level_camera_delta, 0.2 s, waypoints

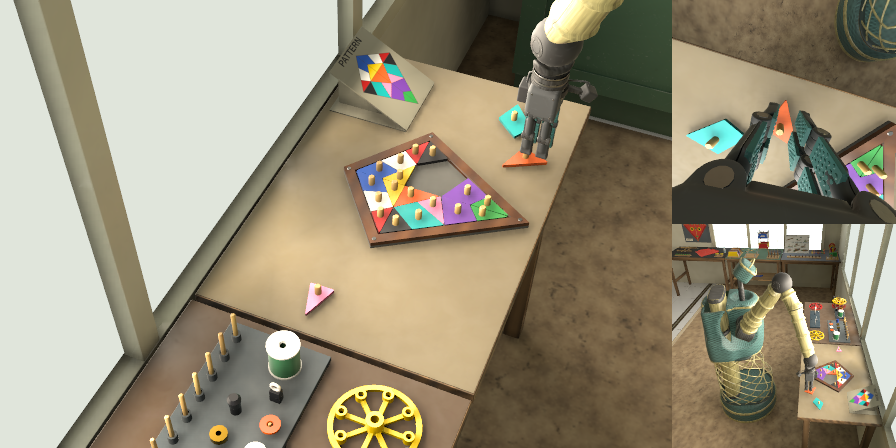R 355 1227 1318, -1 100 0, -42 -1 -91, 24. Base. Camera 1281, -1 74 67, 100 2 0

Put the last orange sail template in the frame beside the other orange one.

R500503500500500500500 B500500500
